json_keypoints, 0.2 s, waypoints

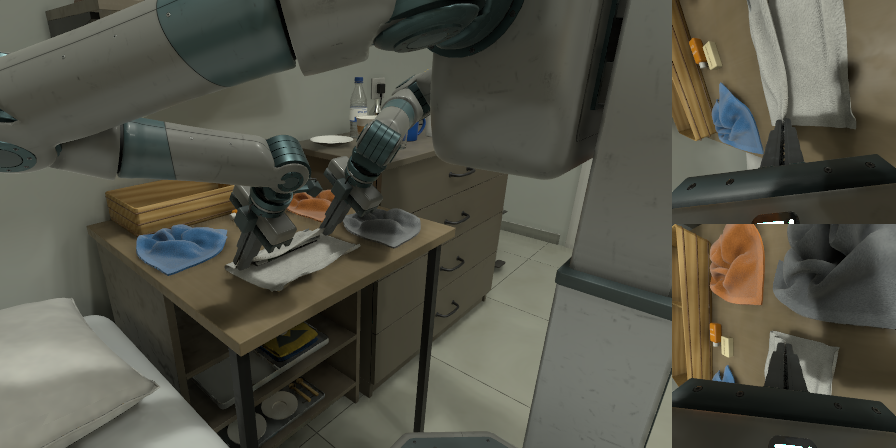R 471 -37 795, 56 0 -83, -83 0 -56, 3. L 469 198 794, 56 0 -83, -83 0 -56, 3. Base. Camera -176 597 1160, 65 -67 -37, -72 -70 -1
{"right": {"points": [403.9, -36.2, 894.0, 480.3, -36.5, 800.9, 461.4, -36.6, 788.1]}, "left": {"points": [401.8, 198.3, 894.0, 459.2, 198.2, 788.0, 478.3, 198.3, 800.9]}, "base": [0.0, 0.0, 0.000]}

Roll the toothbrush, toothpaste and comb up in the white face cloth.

{"right": {"points": [408.8, -35.6, 894.1, 489.2, -35.9, 803.6, 462.8, -36.0, 785.8]}, "left": {"points": [407.6, 198.1, 892.0, 461.3, 198.1, 783.5, 487.9, 198.2, 801.4]}, "base": [-0.1, -0.2, 0.000]}
